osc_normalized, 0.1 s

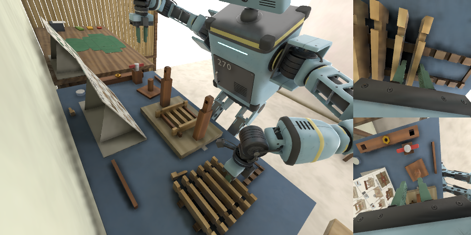R 420 -396 298, 1 0 -100, -100 1 -1, 28. L 456 362 30, -1 1 -100, -100 -1 1, 29. Base. Camera 849 453 567, -51 -57 -65, -80 59 11

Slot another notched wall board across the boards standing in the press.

[0.000, 0.000, 0.000, 0.000, 0.000, 0.000, 0.49, 0.000, 0.000, 0.000, 0.000, 0.000, 0.000, 1.00, 0.000, 0.000, 0.000]
